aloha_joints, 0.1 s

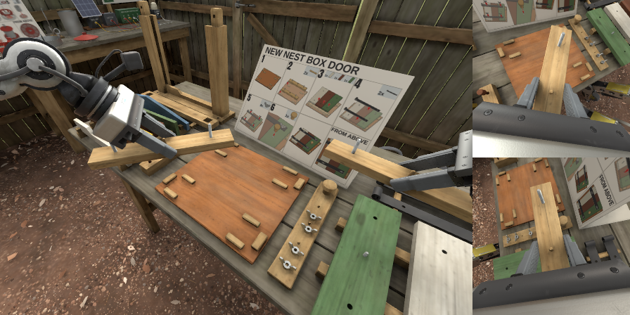R joints 43 69 -28 123 -84 75 -15, 411 -212 183, 31 55 -78, 87 -50 0, 44. L joints 103 80 -97 121 -69 57 -26, 408 217 183, 29 -57 -77, -90 -45 0, 44. Torso joints 315. Base. Head 12 42. Camera 121 17 435, 73 16 -67, 21 -98 0
[1.795, 1.395, -1.691, 2.119, -1.198, 0.998, -0.462, 0.40, 0.747, 1.207, -0.484, 2.140, -1.458, 1.302, -0.267, 0.40, 0.315, 0.000, 0.000, 0.000, 0.211, 0.733]

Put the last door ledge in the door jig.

[1.738, 1.288, -1.675, 1.967, -1.048, 1.067, -0.767, 0.31, 0.847, 1.039, -0.577, 2.091, -1.576, 1.362, -0.197, 0.31, 0.315, 0.000, 0.000, 0.000, 0.210, 0.733]
